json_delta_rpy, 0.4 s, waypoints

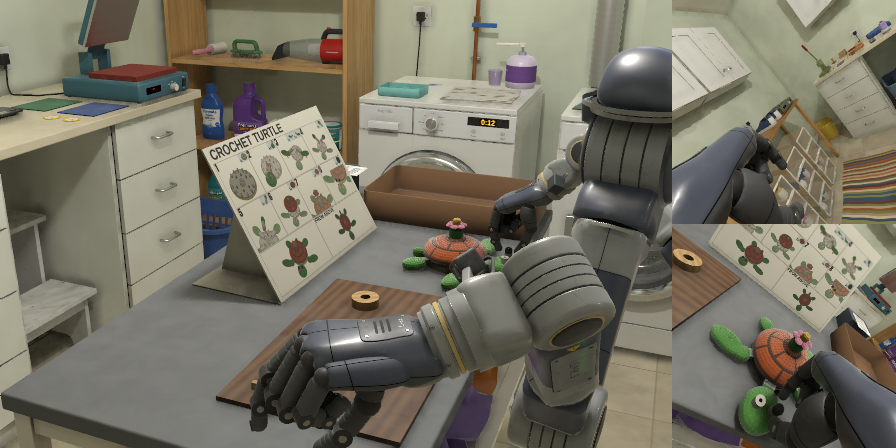R 414 -192 52, 6 1 -100, 98 17 6, 11, tips 15 29 124, 15 66 125, 7 43 70, -10 40 63, -21 39 56. L 179 679 225, 36 34 -87, -64 -59 -50, 27, tips 15 -18 124, 15 -76 125, 7 -44 74, -10 -40 66, -21 -39 60. Base. Camera -176 1064 597, 59 -73 -35, -78 -63 0

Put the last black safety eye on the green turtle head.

{"right": {"position": {"x": -4.8, "y": 21.8, "z": 30.0}, "rotation": {"roll": 0.7, "pitch": -5.4, "yaw": 2.9}, "grip": 0.15, "thumb": {"thumb_x": 0.0, "thumb_y": -2.7, "thumb_z": 0.0}, "index": {"index_x": 0.1, "index_y": 1.4, "index_z": -0.1}, "middle": {"middle_x": 0.0, "middle_y": 0.4, "middle_z": 3.7}, "ring": {"ring_x": -0.1, "ring_y": 0.0, "ring_z": 2.1}, "little": {"little_x": -0.1, "little_y": 0.0, "little_z": 2.9}}, "left": {"position": {"x": 0.5, "y": 0.1, "z": -0.3}, "rotation": {"roll": 0.0, "pitch": -0.1, "yaw": 0.0}, "grip": 0.27, "thumb": {"thumb_x": 0.2, "thumb_y": -0.3, "thumb_z": 0.0}, "index": {"index_x": 0.4, "index_y": 0.6, "index_z": 0.0}, "middle": {"middle_x": 0.0, "middle_y": 0.0, "middle_z": 0.1}, "ring": {"ring_x": -0.1, "ring_y": -0.9, "ring_z": -0.8}, "little": {"little_x": -0.6, "little_y": -0.1, "little_z": -0.5}}, "base": {"forward": -0.3, "left": 0.2, "turn_left": 0.0}}
